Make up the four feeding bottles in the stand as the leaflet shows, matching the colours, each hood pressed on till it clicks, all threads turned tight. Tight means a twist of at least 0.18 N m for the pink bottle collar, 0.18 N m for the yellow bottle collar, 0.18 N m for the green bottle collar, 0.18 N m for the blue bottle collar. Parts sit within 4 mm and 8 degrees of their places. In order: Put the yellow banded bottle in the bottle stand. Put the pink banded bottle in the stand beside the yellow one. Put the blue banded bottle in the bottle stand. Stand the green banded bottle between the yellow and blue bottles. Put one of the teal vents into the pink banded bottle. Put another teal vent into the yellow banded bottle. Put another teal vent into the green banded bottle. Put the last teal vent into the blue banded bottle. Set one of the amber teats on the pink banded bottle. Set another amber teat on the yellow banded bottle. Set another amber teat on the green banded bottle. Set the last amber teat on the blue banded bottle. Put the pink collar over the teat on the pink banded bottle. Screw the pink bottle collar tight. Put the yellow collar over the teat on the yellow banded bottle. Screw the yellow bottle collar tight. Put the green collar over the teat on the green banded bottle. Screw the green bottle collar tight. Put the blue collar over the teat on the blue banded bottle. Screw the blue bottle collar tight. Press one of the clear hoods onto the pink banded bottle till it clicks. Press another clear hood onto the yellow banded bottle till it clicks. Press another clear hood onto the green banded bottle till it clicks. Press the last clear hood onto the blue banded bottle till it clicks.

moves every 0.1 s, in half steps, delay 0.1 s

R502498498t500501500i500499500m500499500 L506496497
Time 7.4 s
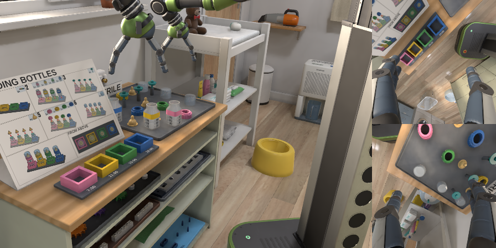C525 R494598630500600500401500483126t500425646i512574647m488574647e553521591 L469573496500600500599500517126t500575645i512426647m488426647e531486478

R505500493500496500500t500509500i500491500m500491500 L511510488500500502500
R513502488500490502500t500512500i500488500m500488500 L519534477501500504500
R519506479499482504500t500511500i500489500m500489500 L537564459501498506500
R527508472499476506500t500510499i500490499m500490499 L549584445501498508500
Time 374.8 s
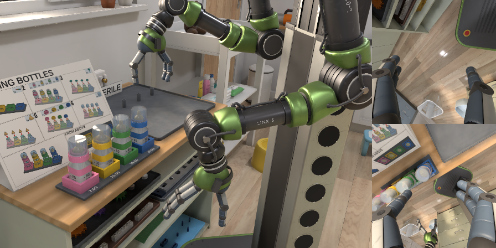C525 R476588522500600500583501555090t500446646i512553646m488553647e570561551 L511646427470595495594530516126t500575645i512426647m488426647e592560440

done
